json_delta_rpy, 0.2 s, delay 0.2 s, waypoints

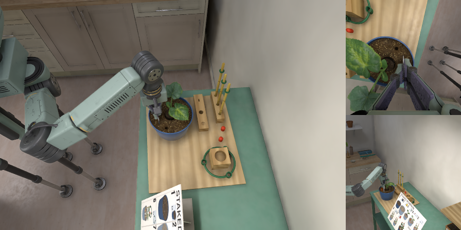R 654 -229 191, 0 0 -100, -100 0 0, 0. Base. Camera 637 -648 881, 9 49 -87, 97 -25 -4

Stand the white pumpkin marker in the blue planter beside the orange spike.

{"arm": {"position": {"x": 0.3, "y": 0.4, "z": -14.0}, "rotation": {"roll": 0.2, "pitch": 0.0, "yaw": 0.0}}, "base": {"forward": 0.5, "left": 0.1, "turn_left": 0.0}}
